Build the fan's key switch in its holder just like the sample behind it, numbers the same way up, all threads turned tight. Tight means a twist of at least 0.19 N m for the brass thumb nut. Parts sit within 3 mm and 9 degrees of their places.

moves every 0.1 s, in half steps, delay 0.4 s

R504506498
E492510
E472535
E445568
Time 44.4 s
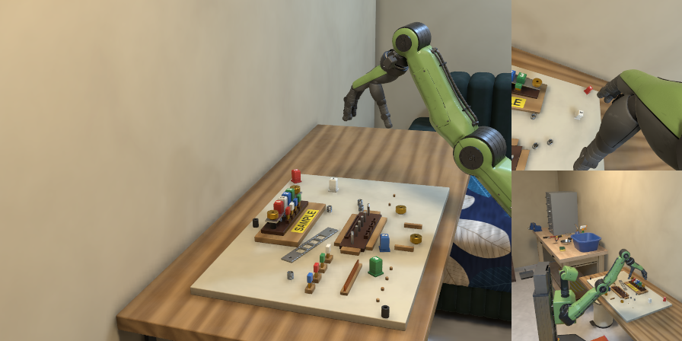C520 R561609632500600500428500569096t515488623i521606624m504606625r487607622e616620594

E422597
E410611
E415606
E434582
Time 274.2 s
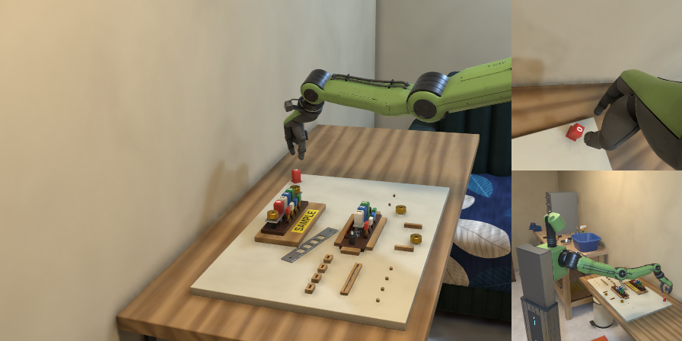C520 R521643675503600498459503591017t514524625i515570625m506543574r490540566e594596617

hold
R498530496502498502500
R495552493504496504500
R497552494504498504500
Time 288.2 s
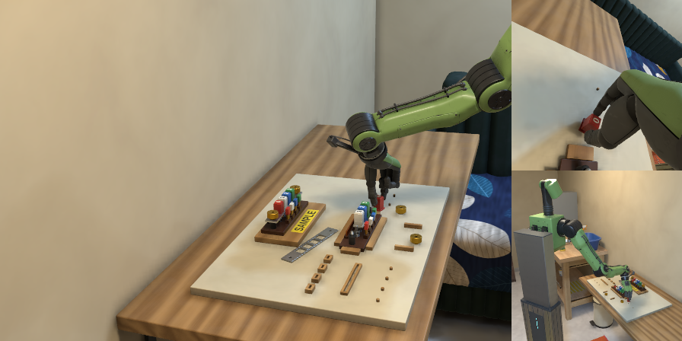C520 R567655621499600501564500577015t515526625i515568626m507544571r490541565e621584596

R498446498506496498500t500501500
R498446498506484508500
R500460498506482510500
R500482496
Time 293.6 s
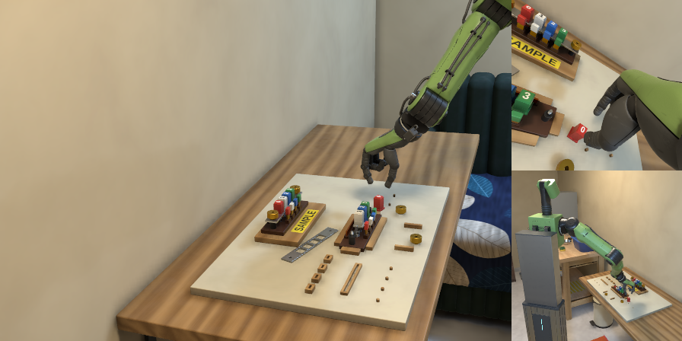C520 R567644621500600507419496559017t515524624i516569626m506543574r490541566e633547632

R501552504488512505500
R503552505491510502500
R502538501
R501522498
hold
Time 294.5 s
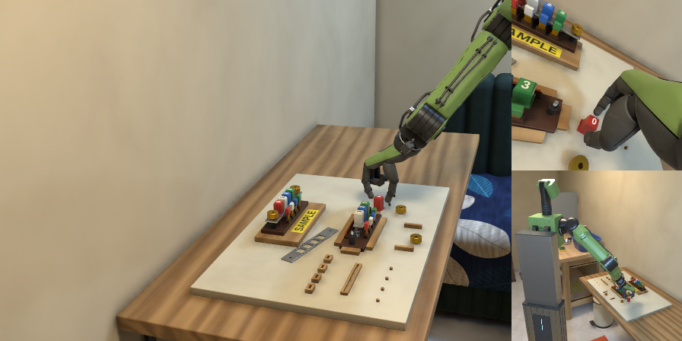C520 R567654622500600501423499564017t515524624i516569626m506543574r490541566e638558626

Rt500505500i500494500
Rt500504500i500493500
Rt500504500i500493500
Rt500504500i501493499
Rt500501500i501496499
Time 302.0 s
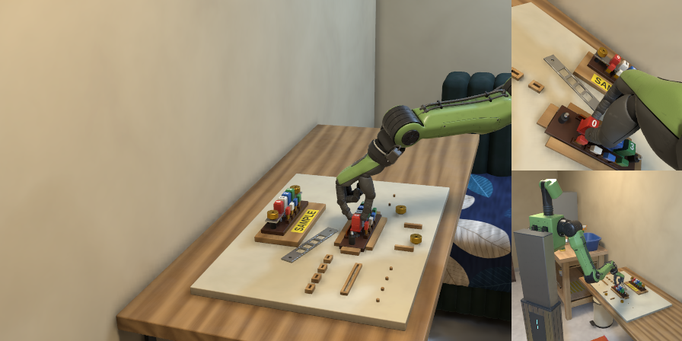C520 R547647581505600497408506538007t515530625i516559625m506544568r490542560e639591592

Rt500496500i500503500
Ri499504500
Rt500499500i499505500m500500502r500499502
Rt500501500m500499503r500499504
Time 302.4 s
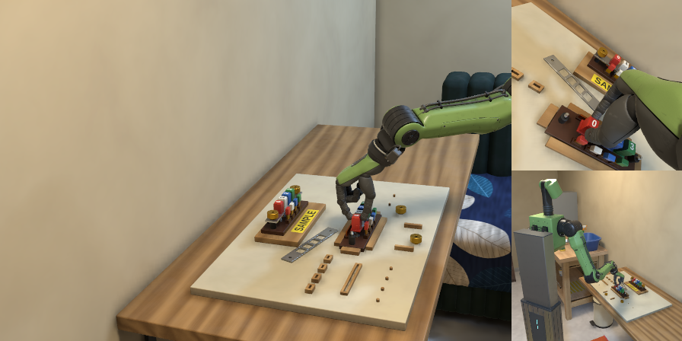C520 R547647581505600497408506538008t515529625i516560626m506544568r490542560e639591592

Rm500499504r500499504
Rr500500503
R500502498m500500502r500500502
R500494498m500501502
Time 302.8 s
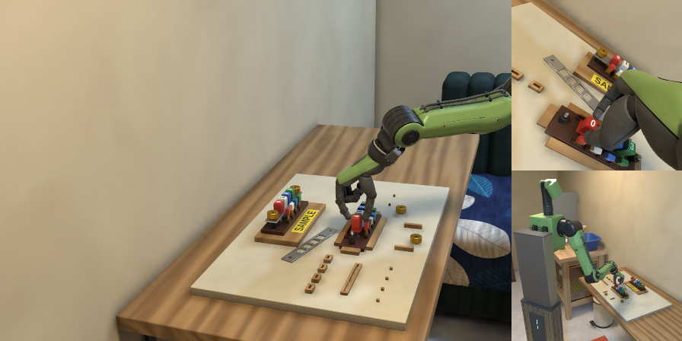C520 R547647581505600497408506538014t515526625i515565625m506544569r490541561e639591592

R500484498
R500470496502498502500
R502462496504498504500
R502474496
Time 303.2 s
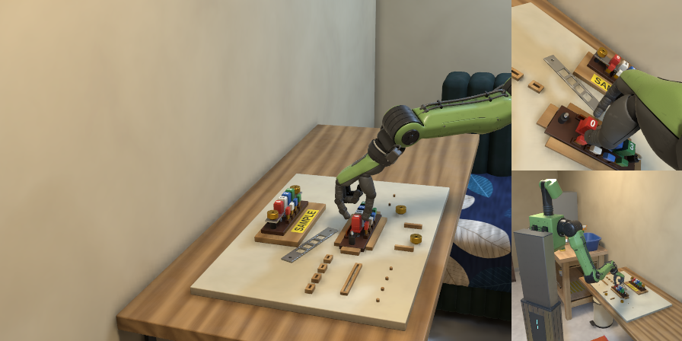C520 R547647582505600497408506538013t515527625i515566625m506543573r490540565e639591592

hold
hold
hold
hold
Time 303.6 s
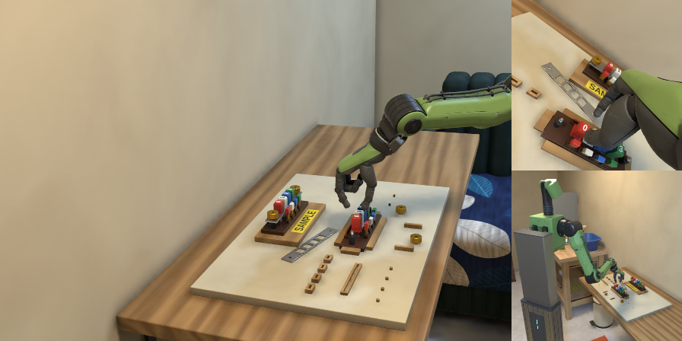C520 R547640582503600499407503538013t515527625i515566625m506544574r490540566e640590594

hold
R500502496
R498502496
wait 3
B500500503
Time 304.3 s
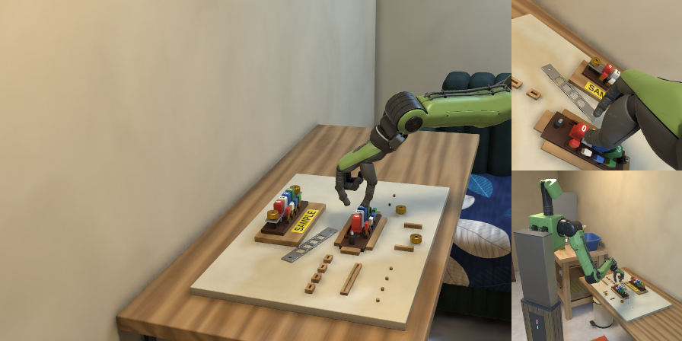C520 R547639581503600499407503538013t515527625i515566625m506544574r490540566e640590594

B500500513
B500500528
B500500543
R498504494 B500500555
B500500564
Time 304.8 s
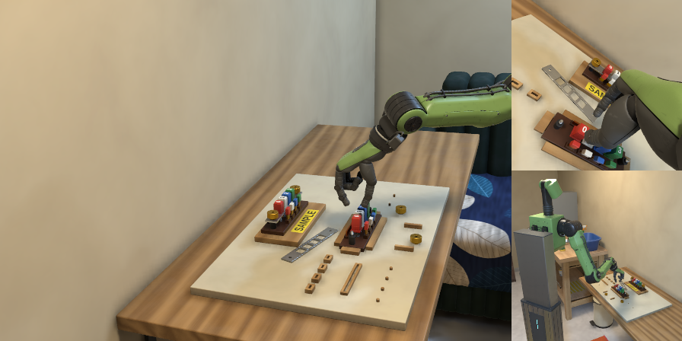C520 R547639581503600499407503537013t515527625i515566625m506544574r490540566e640590594

B500500570
R501502496 B500500573
B500500573
B500500570
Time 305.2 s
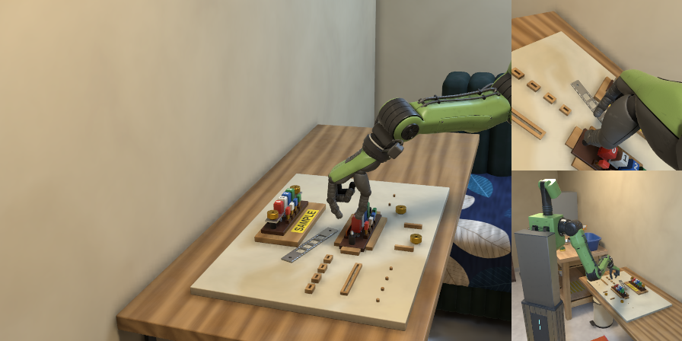C520 R540640562503600499403503524013t515527625i515566625m506544574r490540566e632590589

B500500564
B500500555
B500500543
R503504499 B500500529
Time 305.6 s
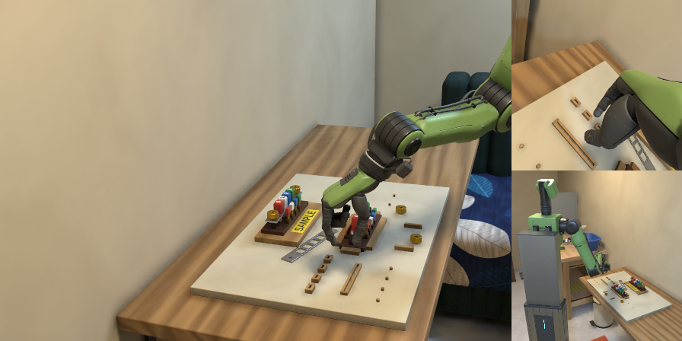C520 R535639532503600500400503503013t515527625i515566625m506544574r490540566e619590578

B500500515
R502504501
hold
hold
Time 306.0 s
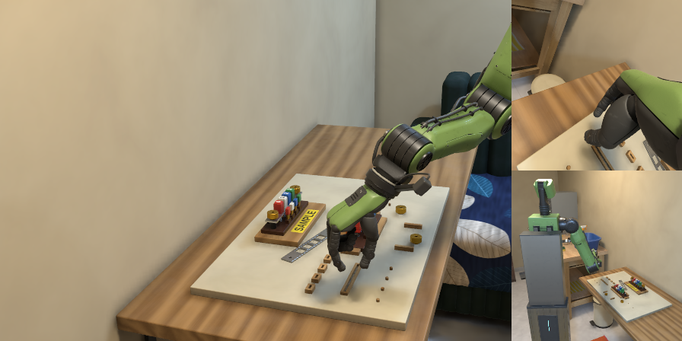C520 R536639510503600501401503487013t515527625i515566625m506544574r490540566e611590567

hold
hold
R492508528502510501500t500506500i501496500
R481514561501522503500
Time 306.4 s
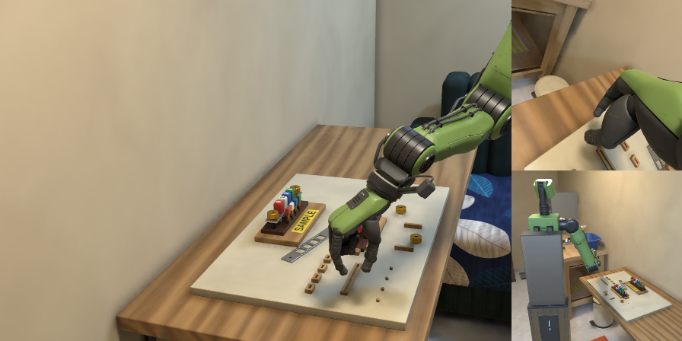C520 R536639508503600501401503486013t515527625i515566625m506544574r490540566e610590566

R474518580501530503500t500506500i501496500
R473518585501532503500t500505500i500496500
R472516586501532506500t500505500i500496500
R474518587501532506500t500505500i500496500
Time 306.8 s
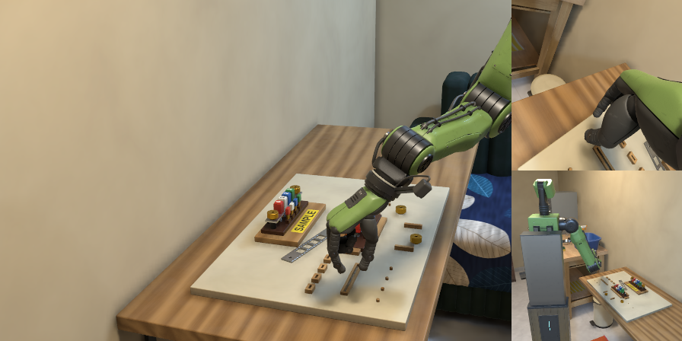C520 R535640512503600501400503491010t515529625i515565625m506544574r490540566e609589567

R474516587500532507500t499505500i500495500
R474518587500532507500t499505500i500496500
R475518586497532508500t500505500i501495500
R475516586497532508500i500495500
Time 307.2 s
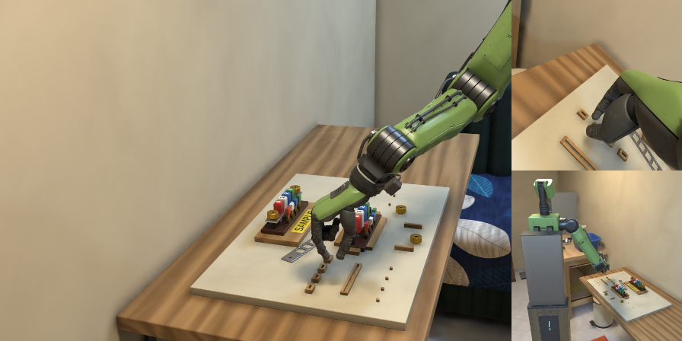C520 R529643531501600501401500514001t515536625i516560625m506544574r490540566e606584578

R476516584497532508500i500495500
R480516582496532510500t501509497i501492497m500500499
R481514575496528510500t502520492i503482492m500500497r500500497
R486512564497524508500t501510497i502492497
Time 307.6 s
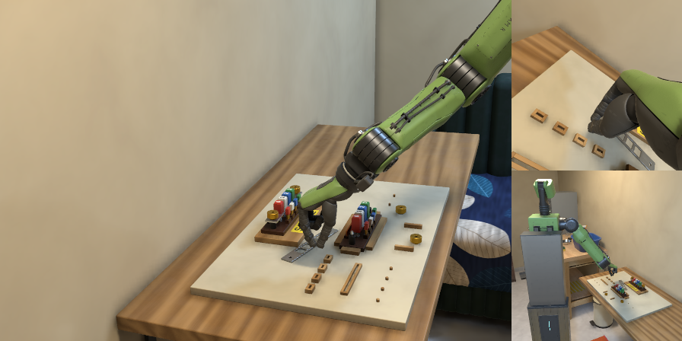C520 R523646550496600500407496537000t515541625i516555626m506544574r490540566e603578586

R492508535499514506500t500501499i499501500m500500497r500500497
R498506511501506503500
Rt500505498i499495498
Ri501494498m500500499
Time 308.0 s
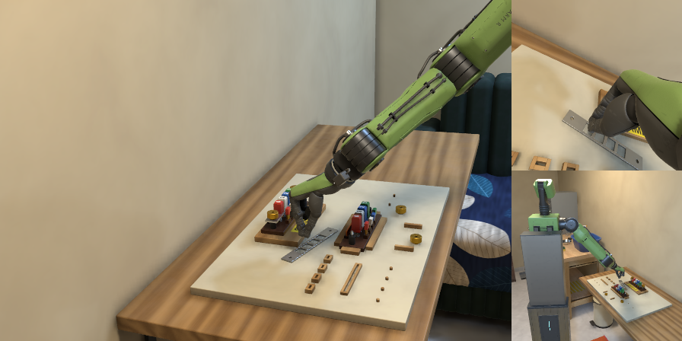C520 R518648567489599499418492557000t515541625i520550625m506544572r490540564e601574591

Rm500500499r500501499
Rm500500499
R500506496m500500499
R500508496500500500500m500500499r500500499
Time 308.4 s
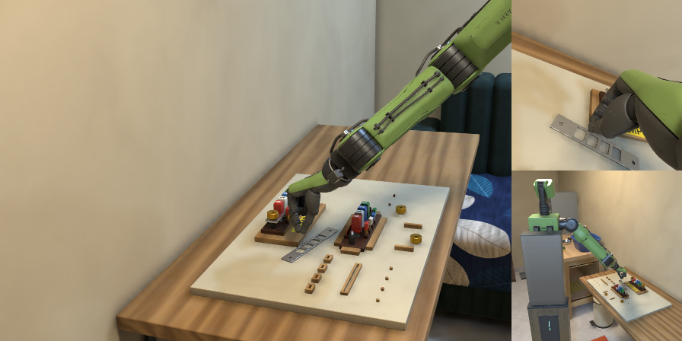C520 R517649570488599499421491561000t514541624i517553626m506544570r490540562e600572591

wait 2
Rt501504498
Ri501495498
R500520496498500499500
R499544494494504499500i500496499
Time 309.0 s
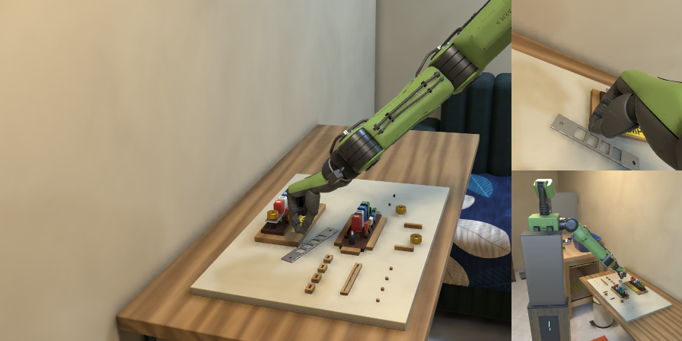C520 R517649570488599498421491561000t514542624i517553626m506544568r490541561e600573591

R500556496492506497500
R500550496495502497500i500496499
R502534497498500496500
R502518497
R502508497500500500500t500503499
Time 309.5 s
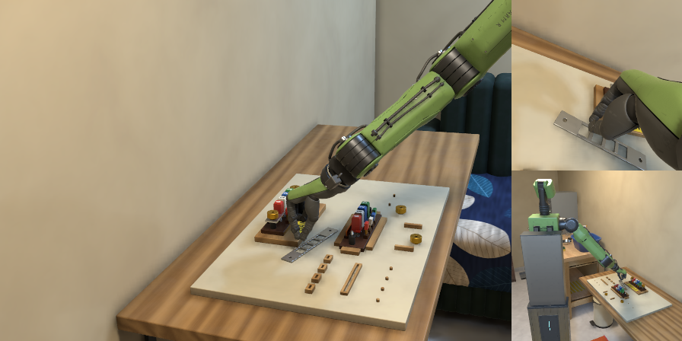C520 R517654570489599496422494562000t515541624i518553626m506544568r490541561e600574589

Rt501508497i502491496
Rt502520492i503479491
R497508493t504531485i505469483m500500498r499501498
R490506482m500500497r499500497
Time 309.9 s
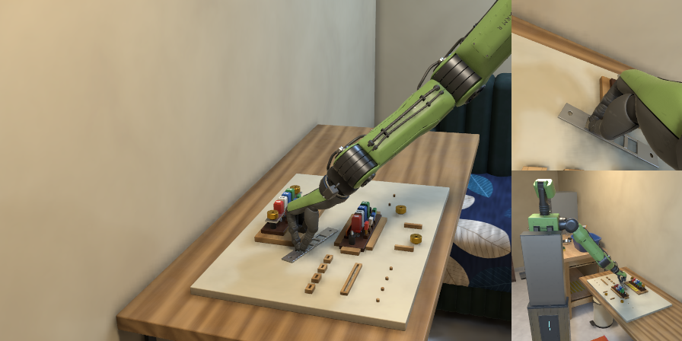C520 R517659570491599494422497563000t515542624i517552626m506544568r490541561e600577584

R485506474498498499500i506470483m500500497r500501497
R485506472m500500497r500501498
R483506471498498499500r500501498
R484506473500496500500t508528486i506470483m500501498
R484506473498496499500t508524488i506474486m500501498r500501498
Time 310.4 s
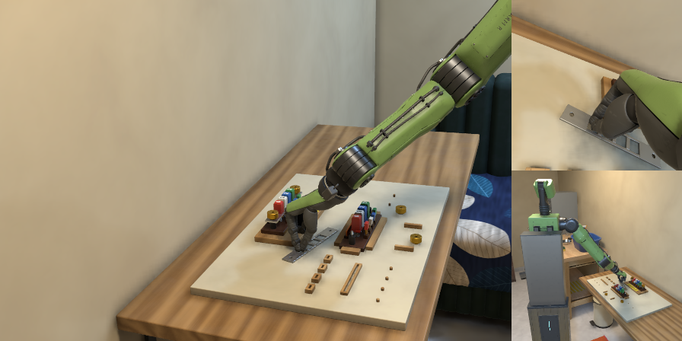C520 R516659568491599494422497563000t511545623i517551625m506544567r490542559e599578583

R483506471498496499500t506516493i504482492m500501497r500501498
R487500475t506507497i503491497r500501498
R494488487502498501500t504500499i502498499m500501498
R498480496503498502500i502497499m500500502r500499502
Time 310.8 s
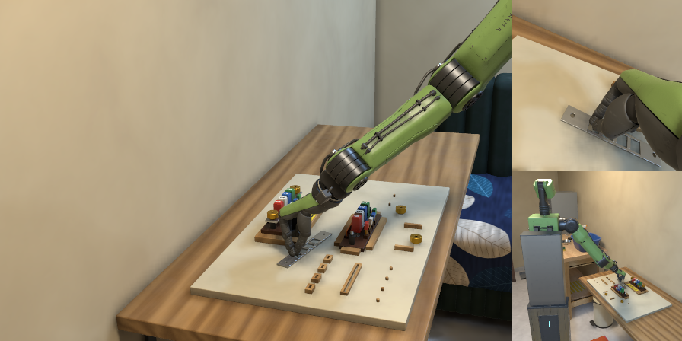C520 R512659563492599493421498561000t510546622i517550625m506544564r490543556e597579578

R501478498503498502500i500498499m500499504r500498504
R502480497503498502500m500498505r500498504
R500480496503498502500m500499504r500499503
R500486496503500502500t501502499m500500503r500500502
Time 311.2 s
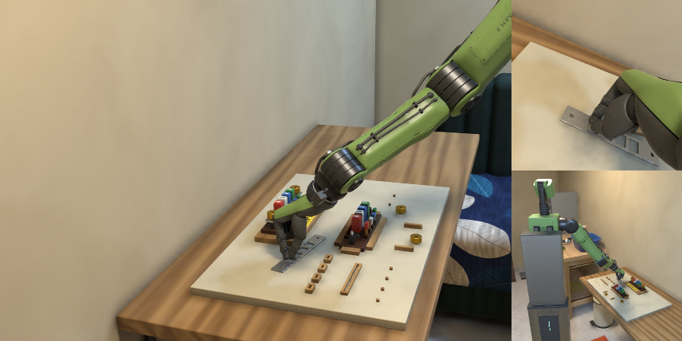C520 R510657559493599492420498559000t512543623i519551626m507545561r490544554e595580576

Rm500500502r500500502
R502504497
hold
hold
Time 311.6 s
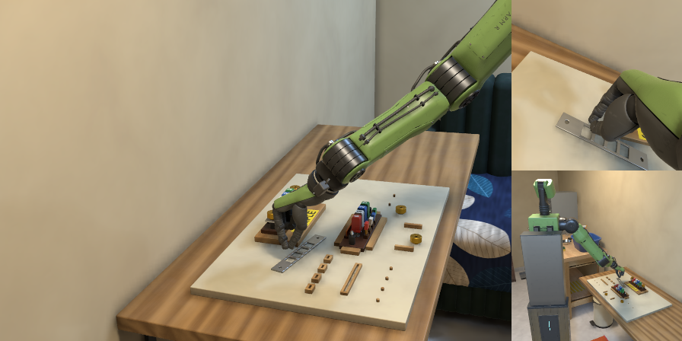C520 R510651559491599495419495558000t513542623i519552626m506544566r490542558e596578579

Rt501501500i500499500
Rt501489503i499513503m500500501
Rt499473504i497535502m500500503r500499502
Rt501453501i497546499m500500505r500499504
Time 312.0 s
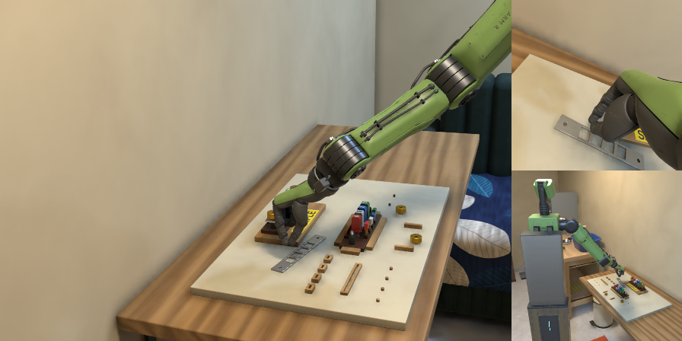C520 R510650559490599496419495558000t512542622i519552626m506544568r490542560e596577580

Rt502458498i499541495m500500506r500499505
Rt502472497i499525495
Rt501487497r500500502
Rt500494499
hold
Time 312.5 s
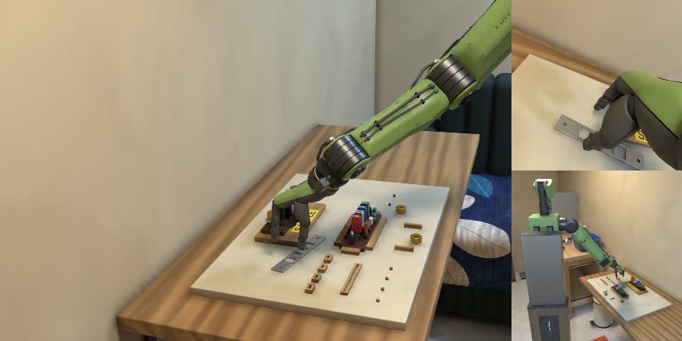C520 R510650559490599496419495558043t513508626i516589628m506544571r490541563e596577580

R507512504500498500500t500511501i499493502
R519520519499496502500i499484501
R526526530499494502500t501512501i500484499
R528526531499494502500t501509497i500489494
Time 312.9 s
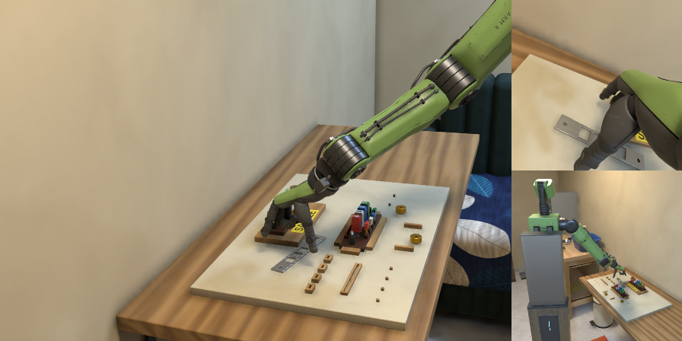C520 R510650559490599496419495558072t514488623i516606624m506544575r490540566e596578580

R521520523499496502500t501511491i501489484
Rt501513483i501489484
R503508499t500510485i501490489
Rt500511490
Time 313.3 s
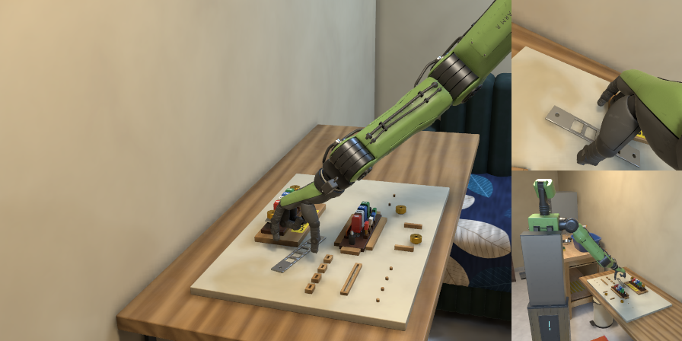C520 R513653564490599495417494556051t515500624i515589624m506544575r490540566e598577584

Rt500504497i501495500
Rt500504499
Rt500503500i500497500
Rt500502500i499499500
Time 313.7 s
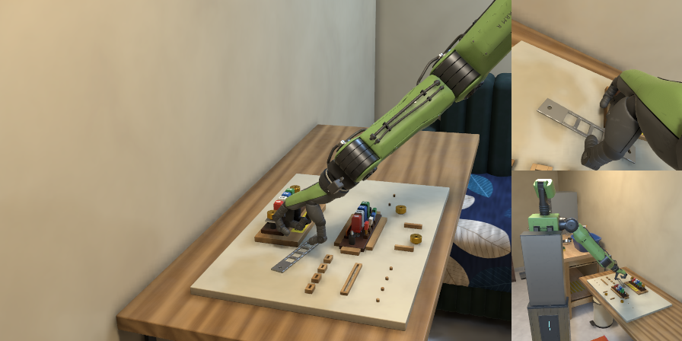C520 R515655567489599494416494555029t516515608i516576608m506544575r490540566e600576587

R500510496t500502499i500496498m500500499
R500530496497502498500t500501500i500499500
R499552497495506497500t501504499i501495499m500500498r500500499
R501554498495504497500t501501501i500502501m500500501r500500501
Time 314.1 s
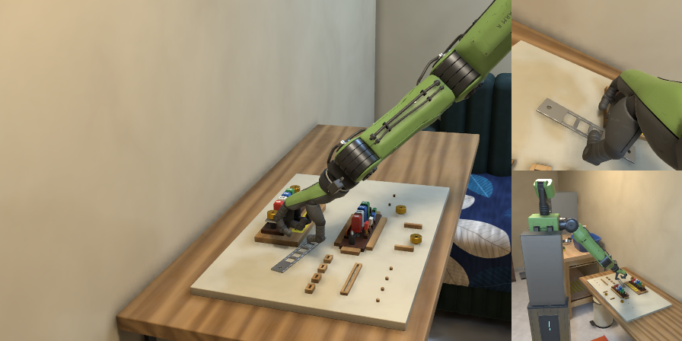C520 R515655567489599494416494555022t516521607i517571608m506544575r490540566e600576587

R501542498497502498500m500500501
R501524498t500499500r500500501
R502512497500500500500
hold
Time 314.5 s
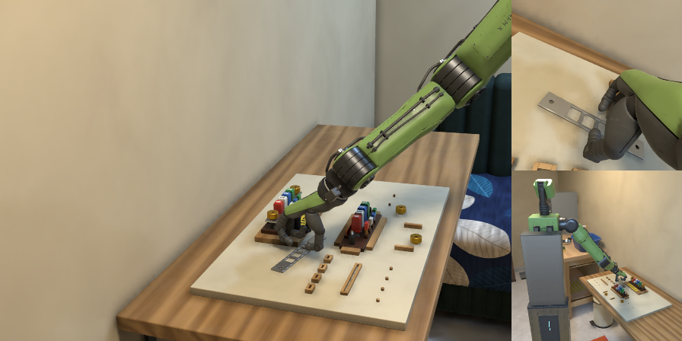C520 R515661566491599492418498557017t517524606i517568607m506544573r490540565e600578583

Rt500498501
hold
Rt500498502
R502510501t500497502
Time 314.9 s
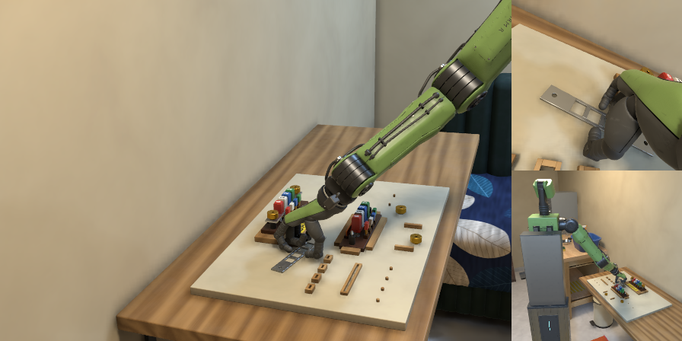C520 R515664566492599490418499557018t517524605i517571607m506544574r490540566e599580579

hold
Rt500497502i499499500
hold
Rt500497503i499499501
Rt500500502i500497501
Rt501503501i501495500
R502512501501500498500
Rt501503501i501495500
Rt501503501i500501500
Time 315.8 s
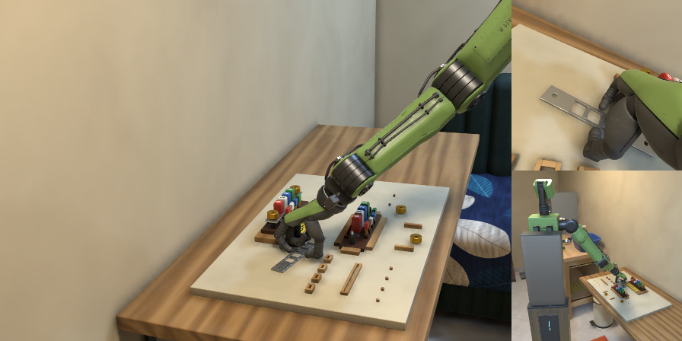C520 R515664566492599490418499557018t517524606i517571608m506544574r490540566e599580580

R499512502
Rt500499500i500498499
Rt500502500i500495499m500500498r500500498
Ri501493499m500500497r500500497
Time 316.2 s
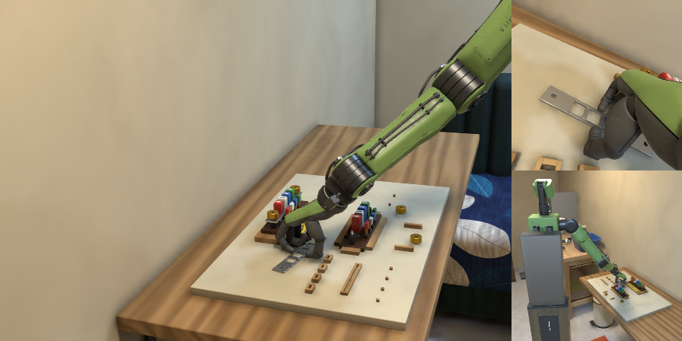C520 R515664566492599491418499557015t517526606i518567608m506544574r490540566e599580579

Ri501496499m500500497
R498508503t501503500i501496499m500500497r500500497
R498496503502502501500i501495499m500500497r500500497
R498480503503504502500t501504499i501494498m500500497
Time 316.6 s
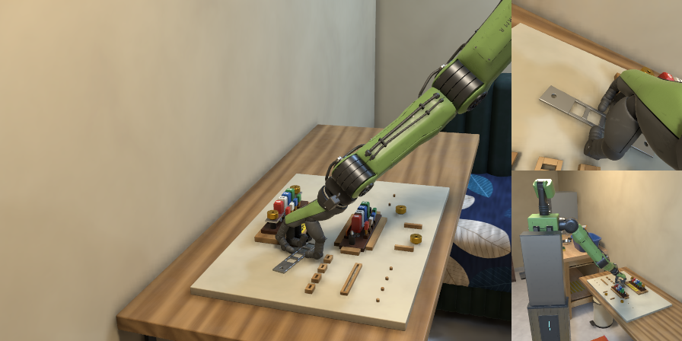C520 R515664566492599491418499557014t516526605i517566607m506544573r490541565e599580579

R498452499504510505500t500505498i500493497m500500497r500500497
R502432497506518506500t500507498i501492497m500500497
R504424493506524506500
R504432493506528506500t500508497i501491497m500500497r500501498
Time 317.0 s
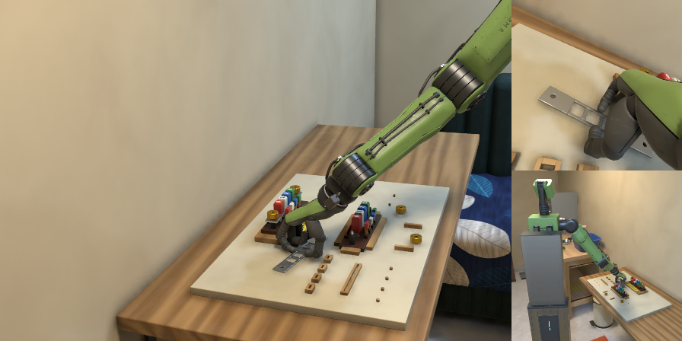C520 R515663566492599491418499557013t517527606i518566608m507544569r490541562e599580580

R503460495504518505500
R500490496502506501500
Rt500508496m500501498r500501498
hold
